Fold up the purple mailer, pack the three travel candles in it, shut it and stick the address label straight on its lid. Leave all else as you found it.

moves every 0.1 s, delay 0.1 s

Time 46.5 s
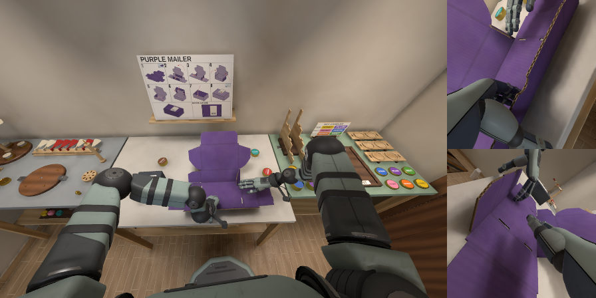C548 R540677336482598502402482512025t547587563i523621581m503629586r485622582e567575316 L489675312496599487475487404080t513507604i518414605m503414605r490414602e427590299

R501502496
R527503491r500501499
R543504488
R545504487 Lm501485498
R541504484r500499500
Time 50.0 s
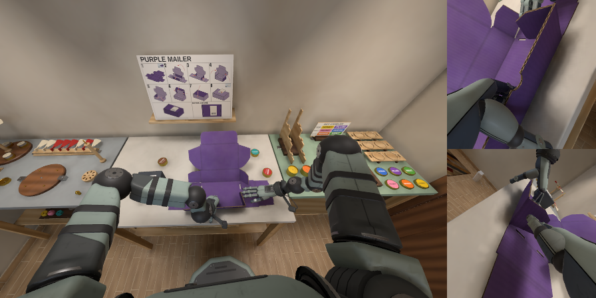C548 R543678327482598502402482512025t547587563i523621581m503629586r485622582e574572314 L489675312496599487475487404080t513507604i518414605m503414605r490414602e427590299

R481501501i500501499
R501500501m501500500
R523499503
R537498504i500499500
R538496503i500499501
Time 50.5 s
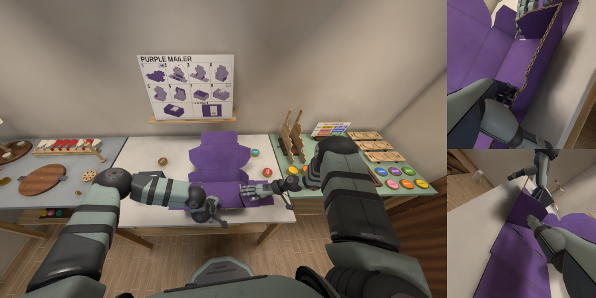C548 R546677329482598502402482512026t547587563i522621581m504629585r485622582e575573314 L489675312496599487475487404080t513507604i518414605m504414605r490414602e427590299

R534490501 Lm501486498
R528482498
R522475494
R516472491
R509481494
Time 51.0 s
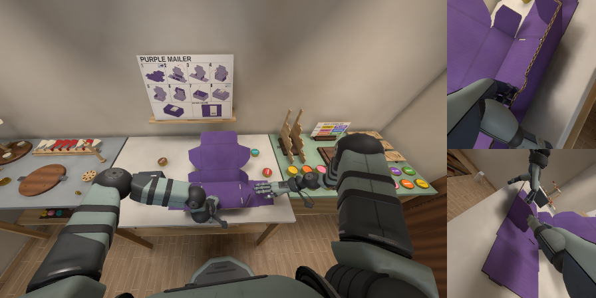C548 R560668327482598503402482512026t547587563i522621581m504629585r485622582e583565310 L489675311496599487475487404080t513507604i518414605m503414605r490414602e427590299

hold
Lm501487499
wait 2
R500500500
Rt503499501i500499502m500499501
Rt516484510i497492509m499480515r500493506
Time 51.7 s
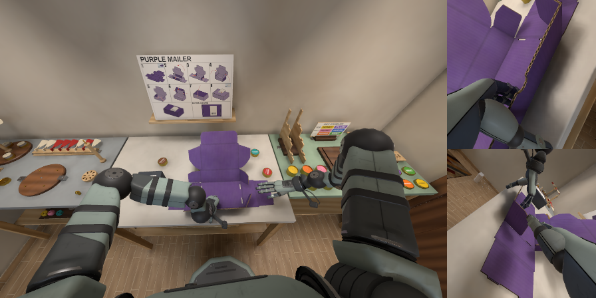C548 R560666326482598502402482512026t547587563i522621581m504629586r485622582e583564310 L489675311496599487475487404080t513507604i518414605m503414605r490414602e427590299

Rt518460525i493481516m499441518r502461520
Rt500437537i492473519m501416491r505424505
Rt463424533i494477514m502434465r506425471
Rt451440518m504468460r504453457
Rt465463503r502486471
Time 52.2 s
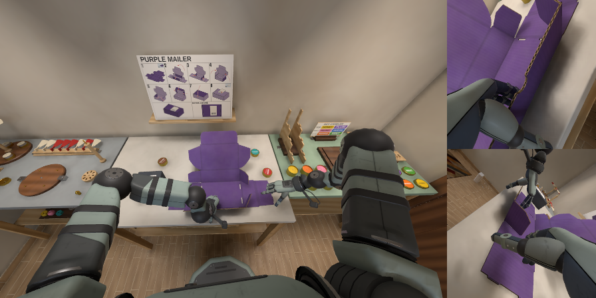C548 R560666326482598502402482512039t543515604i514592602m505540576r491539577e583564310 L489675311496599487475487404080t513507604i518414605m503414605r490414602e427590299

Rt485483497
Rt492493498r500500495
Rt494497499
hold
Lm501488499
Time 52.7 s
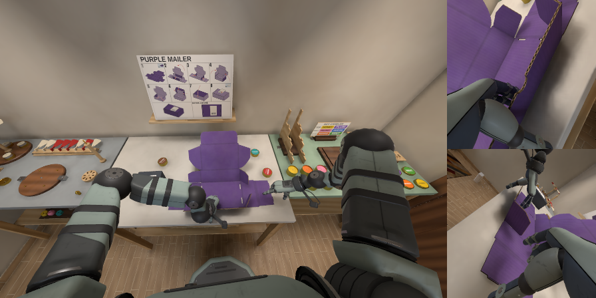C548 R560666326482598502402482512061t514490603i513589604m505537563r492534556e583564310 L489675311496599487475487404080t513507604i518414605m503414605r490414602e427590299

Lm501488500
hold
hold
L499509498
hold
hold
hold
hold
Lm502487499
hold
hold
hold
hold
hold
hold
Lm501486498
hold
hold
hold
hold
hold
Lm502487499
hold
hold
hold
hold
hold
hold
Lm502487500
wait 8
Lm501487498
hold
hold
R498505508t500507502i500492502
R497509514t500510499i500489498
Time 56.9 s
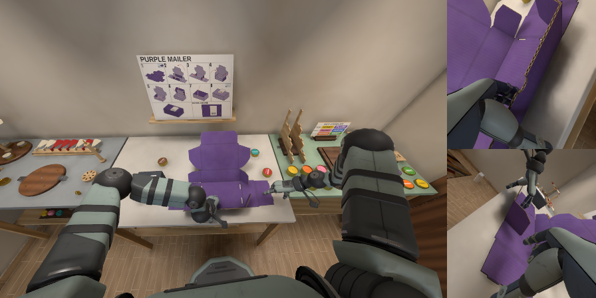C548 R560666326482598502402482512061t513490603i513589604m505537563r492534556e583564310 L489675312496599487475487404080t513507604i518414605m503414605r490414602e427590299

R497512517t500512494i500487493
R497512515t500512488i500490488
R497512512t500511488i500491489
R498511509t500510492i500491494
R499510506t501510496i501491498 Lm502487500
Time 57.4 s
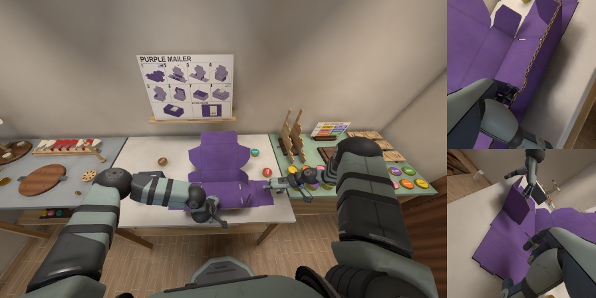C548 R559672334482598502402482512032t513509593i513569593m505537563r492534556e583571311 L489675311496599487475486404080t513507604i518414605m503414605r490414602e427590299

R499509504t500504499i500498499m500500499r500500499
R499507502t500510498i501490497m500500498r500500498
R499506501t500501500i500497500m499500500r500500499
R499506501t500501500m500500501r500500501
R499506501m500500501r500500501
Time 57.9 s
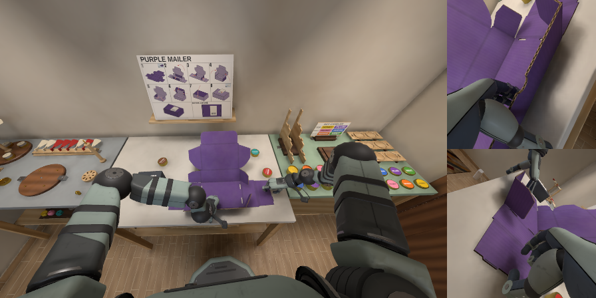C548 R559676335482598502402482512018t514518590i514560591m505537562r492534555e583576311 L489675312496599487475487404080t513507604i518414605m503414605r490414602e427590299

R499506501t500505499i501493498m500500499r500500499
R499506500t500501500i500501500m500499500r500501500
R499506500m500499500r500500501
R500506500m500500501r500500501
R500506500
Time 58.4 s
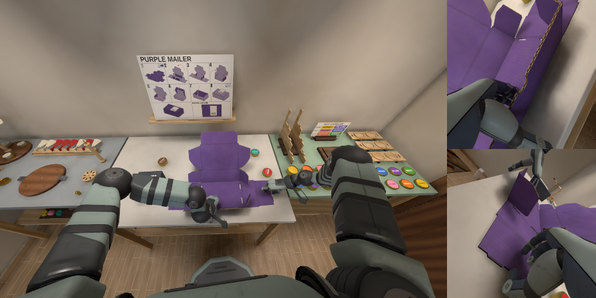C548 R558679335482598502402482512017t513519590i514561591m505536562r492534556e583579310 L489675312496599487475487404080t513507604i518414605m503414605r490414602e427590299

R499506500t500499500
hold
hold
hold
R497502500t501499501 L500510498
R495502500t501499502 L500511498
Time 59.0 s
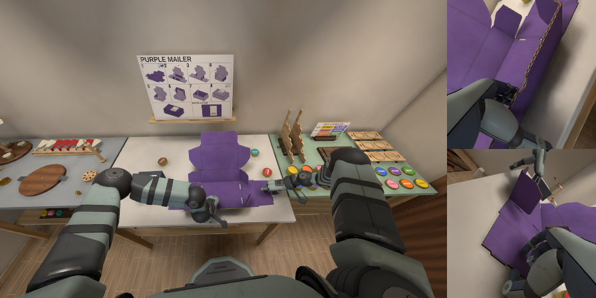C548 R558680335483598502402483512018t513519590i514561591m505536563r492534556e583580311 L489675312496599487475487404080t513507604i518414605m503414605r490414602e427590299

R493502500 L499511498
R493502500t501499502 Lm502487498
R491503500
R490503499
R490501499
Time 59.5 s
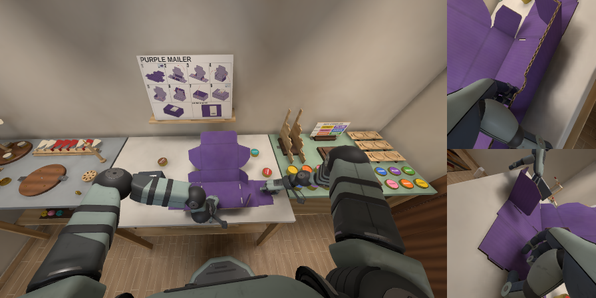C548 R557680336483599503402483512020t513516591i514561591m505536563r492534556e581579311 L488675312495599488475487404080t513507604i518414605m503414605r490414602e426590299

R491498499t501503500
R491493500 Lm503487500
R490489500t502505498
R489484499t503507497
R487482499t503509496 Lm503486500
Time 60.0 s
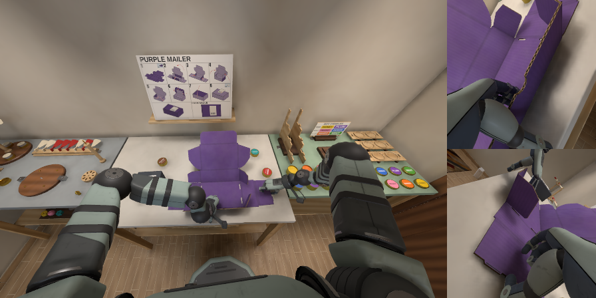C548 R555678335483599502402483512024t513512593i514561591m505536563r492534556e580576312 L488675312495599488476487404080t513507604i518415605m503415604r490414602e426590298

R483481499t503511496
R480481499t503512495 Lm503485500
R476483499t504513495
R473487498t504514495
R471493498
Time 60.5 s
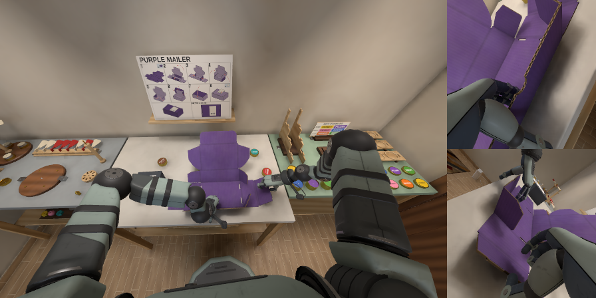C548 R550668335484599503402483512022t513515590i514561591m505536563r492534556e576565313 L488675312495599488476487404080t513507604i518415605m503415605r490414602e425590299

R473500498 Lm504486499
R479507499t503503501 Lm503487499
R484510499t502498503
R491508499t501494505
Rt499494504
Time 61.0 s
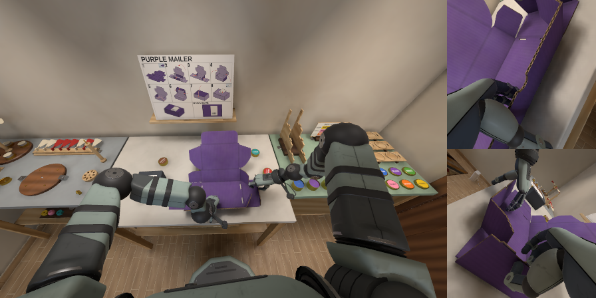C548 R540666334483598502402483512010t516526587i514561591m505536563r492534556e571563314 L489675312496599488475487404080t513507604i518415605m504414606r490414602e427590299

Rt499494504 Lm502486498
Rt498495503 Lm501486498
hold
Rt499498500
Rt499499500
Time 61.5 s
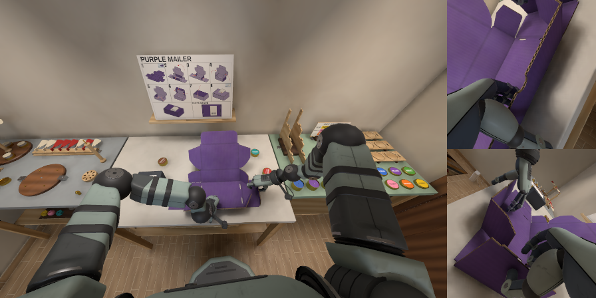C548 R539667334482598502402482512019t515517592i514561591m505536563r492534556e570563314 L489675312496599488475487404080t513507604i518415605m504414605r490414602e427590299

hold
R499501501t499500499
Rt499501499i500499500
Ri501496500
Ri501495500
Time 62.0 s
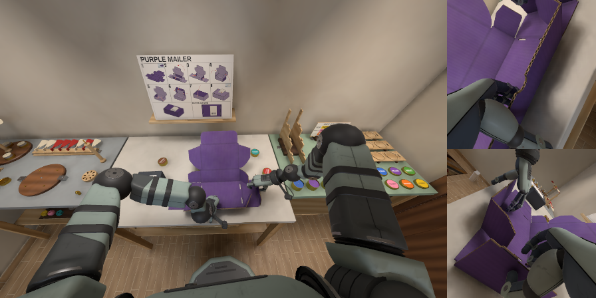C548 R539667334482598502402482512020t514516591i514561591m505536563r492534556e570564314 L489675312496599488475487404080t513507604i518415605m503414605r490414602e427590299

Ri500495500
Ri500495500
Ri500495500
Ri500495500
Ri500495500
